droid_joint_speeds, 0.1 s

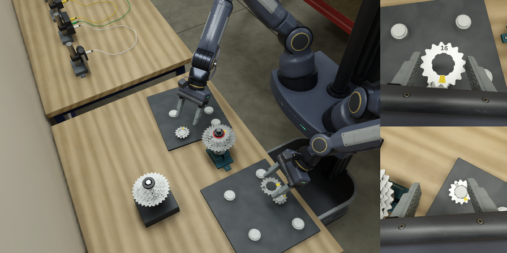R joints 18 36 29 103 123 -23 18, 570 -141 145, 49 26 -83, 47 -88 0, 68. L joints 61 28 58 133 67 -24 71, 448 235 126, 61 -15 -78, -25 -97 -1, 65. Torso joints 536. Base. Camera 844 630 1123, -21 -58 -78, -90 44 -8

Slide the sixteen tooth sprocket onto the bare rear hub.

[0.30, 0.44, -0.08, -0.16, -0.22, 0.30, -0.33, 0.38, -0.98, 0.15, 0.09, -0.14, 0.42, -0.90, 0.60, 0.50, 0.000, 0.000, 0.000, 0.00]
